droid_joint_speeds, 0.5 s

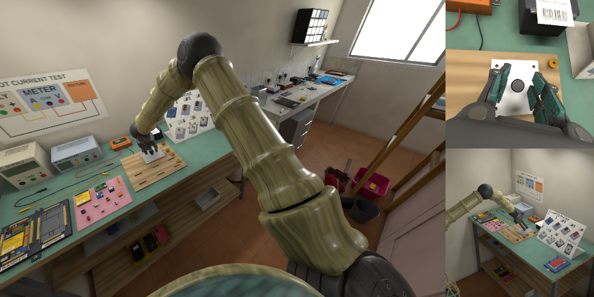R joints 121 2 24 83 102 28 80, 968 -51 58, 53 -6 -84, -12 -99 0, 44. Torso joints 595. Base. Camera 124 -45 636, 67 -40 -62, -51 -86 0

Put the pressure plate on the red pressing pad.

[-0.03, 0.00, 0.00, -0.03, 0.00, 0.00, -0.01, 0.61, 0.000, 0.000, 0.000, 0.000]
